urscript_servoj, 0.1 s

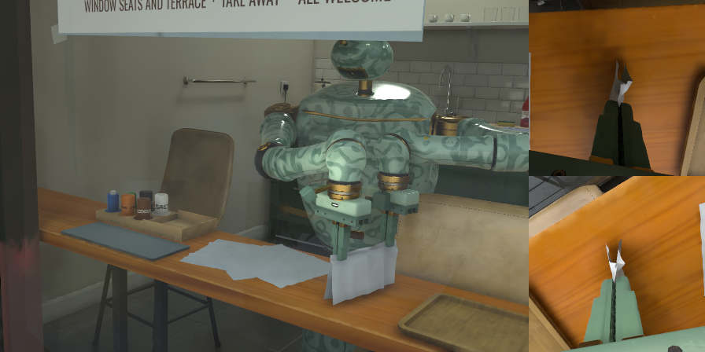R joints 92 -12 -60 53 108 -134 -46, 586 73 107, -1 0 -100, -45 -89 1, 2. L joints 108 41 -92 123 125 -107 88, 448 144 107, 0 -1 -100, 46 89 -1, 2. Torso joints 178. Base. Camera 1668 348 474, -91 -38 -19, -39 92 4
servoj([1.5974, -0.2160, -1.0549, 0.9252, 1.8873, -2.3447, -0.8024]) # right
rq_move(251) # right
servoj([1.8806, 0.7193, -1.5986, 2.1420, 2.1748, -1.8739, 1.5391]) # left
rq_move(251) # left
set_torso([0.178])
set_base([0.000, 0.000, 0.0000])

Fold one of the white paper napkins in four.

servoj([1.5624, -0.1672, -1.0658, 1.0139, 1.8961, -2.3476, -0.7714]) # right
rq_move(255) # right
servoj([1.8668, 0.6893, -1.6135, 2.1498, 2.1415, -1.8624, 1.5716]) # left
rq_move(249) # left
set_base([0.000, 0.000, -0.0002])
